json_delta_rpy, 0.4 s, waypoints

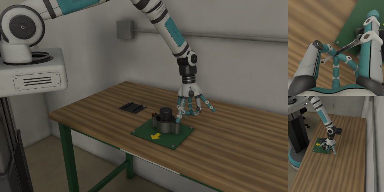R 681 14 69, 4 -20 -98, -18 96 -21, 8, tips 0 -12 132, 103 -33 138, 7 10 132, -7 10 133, -102 -33 138. Base. Camera 159 -820 546, 31 88 -37, 94 -34 -1

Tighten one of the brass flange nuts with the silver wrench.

{"arm": {"position": {"x": -2.4, "y": -2.1, "z": 0.4}, "rotation": {"roll": -0.1, "pitch": 0.0, "yaw": -0.7}, "grip": 0.00, "thumb": {"thumb_x": 0.0, "thumb_y": 3.9, "thumb_z": -3.0}, "index": {"index_x": -0.3, "index_y": 0.1, "index_z": 0.2}, "middle": {"middle_x": -1.3, "middle_y": -2.2, "middle_z": -2.1}, "ring": {"ring_x": 1.2, "ring_y": -1.1, "ring_z": -0.8}, "little": {"little_x": 0.2, "little_y": 0.1, "little_z": 0.2}}, "base": {"forward": 0.0, "left": -0.1, "turn_left": 0.0}}
